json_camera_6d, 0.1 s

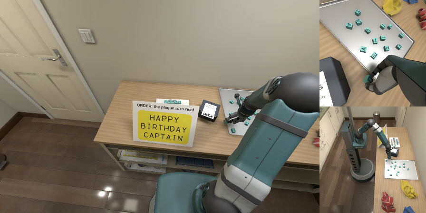R 437 96 823, -54 44 72, 84 33 43, 6, tips 15 31 124, 16 61 125, 6 44 64. Base. Camera 747, 0 -64 -77
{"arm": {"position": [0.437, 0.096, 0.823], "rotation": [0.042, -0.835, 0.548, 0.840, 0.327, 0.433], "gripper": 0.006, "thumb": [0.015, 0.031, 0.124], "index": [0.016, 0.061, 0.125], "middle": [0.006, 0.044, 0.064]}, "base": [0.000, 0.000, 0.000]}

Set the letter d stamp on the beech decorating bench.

{"arm": {"position": [0.382, 0.126, 0.802], "rotation": [0.400, -0.673, 0.622, 0.714, 0.655, 0.248], "gripper": 0.000, "thumb": [0.016, 0.041, 0.121], "index": [0.017, 0.052, 0.123], "middle": [0.006, 0.045, 0.063]}, "base": [0.000, 0.000, 0.000]}
